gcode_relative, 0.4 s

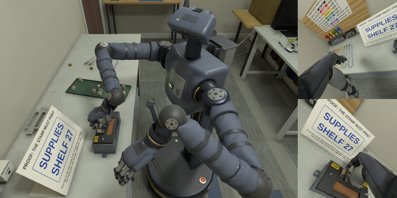R 527 -15 941, 0 0 -100, 90 -44 0, 6, tips 15 31 124, 15 61 125, 7 44 63, -10 43 56, -22 42 51. L 460 338 1114, 0 0 -100, -100 0 0, 96, tips 15 12 123, 21 -106 124, 4 -106 125, -12 -107 122, -28 -104 102. Base. Camera 550 642 1690, -30 -68 -67, -91 41 0

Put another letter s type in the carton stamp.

T1 G91 G1 X0.2 Y-0.2 Z-14.7 A0.0 B0.0 C0.0 S0.0
